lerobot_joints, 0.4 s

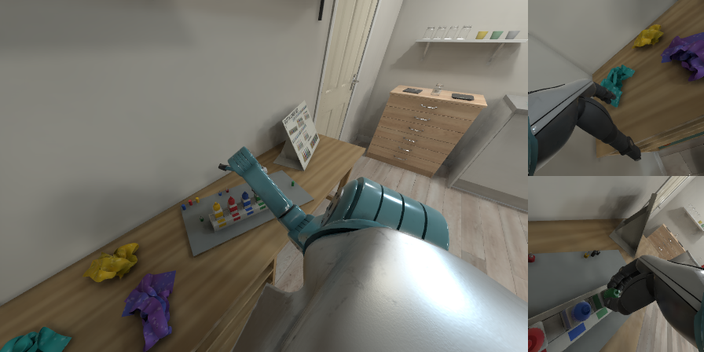R joints 19 26 17 110 -15 -114 63, 400 -524 891, 1 0 -100, 0 -100 0, 17, tips 15 31 124, 25 61 126, 6 64 126. L joints 12 9 -17 144 0 -114 19, 374 179 914, -6 0 -100, -100 0 6, 96, tips 15 12 123, 21 -106 124, 4 -106 125. Torso joints 302. Base. Head -60 38. Camera 114 -75 1370, 39 -68 -61, -87 -50 0
{"right_j1.pos": 18.6, "right_j2.pos": 25.8, "right_j3.pos": 16.6, "right_j4.pos": 109.9, "right_j5.pos": -14.9, "right_j6.pos": -114.0, "right_j7.pos": 62.5, "right_grip.pos": 18, "right_thumb_x.pos": 14.6, "right_thumb_y.pos": 30.5, "right_thumb_z.pos": 124.2, "right_index_x.pos": 24.6, "right_index_y.pos": 60.9, "right_index_z.pos": 125.6, "right_middle_x.pos": 5.9, "right_middle_y.pos": 64.1, "right_middle_z.pos": 125.6, "left_j1.pos": 12.2, "left_j2.pos": 9.2, "left_j3.pos": -16.8, "left_j4.pos": 143.9, "left_j5.pos": -0.4, "left_j6.pos": -113.8, "left_j7.pos": 18.9, "left_grip.pos": 100, "left_thumb_x.pos": 15.1, "left_thumb_y.pos": 12.0, "left_thumb_z.pos": 123.1, "left_index_x.pos": 21.2, "left_index_y.pos": -105.7, "left_index_z.pos": 124.2, "left_middle_x.pos": 4.1, "left_middle_y.pos": -106.2, "left_middle_z.pos": 125.3, "t1.pos": 301.6, "forward.pos": 0.0, "left.pos": 0.0, "turn_left.pos": 0.0, "pan.pos": -60.1, "tilt.pos": 37.9}

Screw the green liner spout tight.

{"right_j1.pos": 20.7, "right_j2.pos": 22.2, "right_j3.pos": 18.0, "right_j4.pos": 108.7, "right_j5.pos": -20.2, "right_j6.pos": -114.2, "right_j7.pos": 60.0, "right_grip.pos": 2, "right_thumb_x.pos": 17.0, "right_thumb_y.pos": 49.4, "right_thumb_z.pos": 117.9, "right_index_x.pos": 22.7, "right_index_y.pos": 52.3, "right_index_z.pos": 122.9, "right_middle_x.pos": 5.6, "right_middle_y.pos": 53.8, "right_middle_z.pos": 121.7, "left_j1.pos": 12.1, "left_j2.pos": 9.2, "left_j3.pos": -16.7, "left_j4.pos": 143.8, "left_j5.pos": -0.3, "left_j6.pos": -113.7, "left_j7.pos": 18.8, "left_grip.pos": 100, "left_thumb_x.pos": 15.1, "left_thumb_y.pos": 12.0, "left_thumb_z.pos": 123.1, "left_index_x.pos": 21.2, "left_index_y.pos": -105.7, "left_index_z.pos": 124.2, "left_middle_x.pos": 4.1, "left_middle_y.pos": -106.2, "left_middle_z.pos": 125.3, "t1.pos": 301.7, "forward.pos": -0.1, "left.pos": -0.2, "turn_left.pos": 0.0, "pan.pos": -60.1, "tilt.pos": 37.9}
